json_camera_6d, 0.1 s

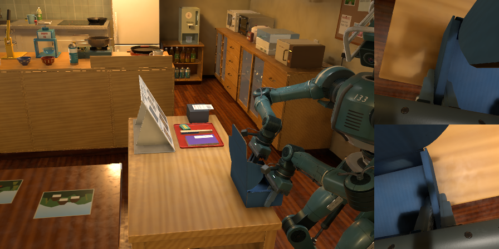R 260 179 1431, -37 87 33, -15 -40 90, 12. L 289 283 1249, -37 87 33, -16 -40 90, 9. Base. Camera 847, 3 -92 -40
{"right": {"position": [0.260, 0.179, 1.431], "rotation": [-0.919, -0.282, -0.275, -0.146, -0.404, 0.903], "gripper": 0.012}, "left": {"position": [0.289, 0.283, 1.249], "rotation": [-0.916, -0.280, -0.286, -0.157, -0.405, 0.901], "gripper": 0.009}, "base": [0.000, 0.000, 0.000]}

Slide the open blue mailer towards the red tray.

{"right": {"position": [0.269, 0.150, 1.418], "rotation": [-0.919, -0.283, -0.276, -0.147, -0.402, 0.904], "gripper": 0.052}, "left": {"position": [0.289, 0.282, 1.249], "rotation": [-0.918, -0.271, -0.290, -0.165, -0.404, 0.900], "gripper": 0.008}, "base": [0.000, 0.000, 0.000]}
